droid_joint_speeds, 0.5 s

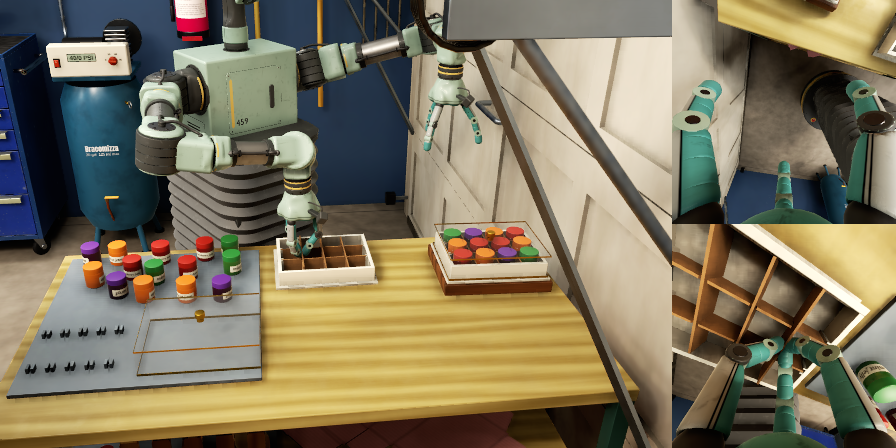R joints 90 32 -99 110 -123 97 -9, 461 -120 48, 2 2 -100, -54 -84 -2, 0, tips 0 -8 147, 6 5 146, -6 5 146. L joints 114 51 -100 97 -115 120 -73, 489 307 234, 0 0 -100, 22 -98 0, 142, tips 0 82 147, 71 -41 147, -71 -41 147. Torso joints 288. Base. Camera 1525 -884 769, -69 56 -45, 63 78 0

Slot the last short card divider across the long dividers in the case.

[-0.01, 0.00, 0.00, 0.00, -0.01, -0.01, 0.01, 0.99, 0.000, 0.000, 0.000, 0.000, 0.000, 0.000, 0.000, 0.000, 0.000, 0.00, 0.00, 0.00, 0.00, 0.00, 0.00, 0.00, 0.00, 0.000, 0.000, 0.000, 0.000, 0.000, 0.000, 0.000, 0.000, 0.000, 0.000, 0.000, 0.000, 0.000]
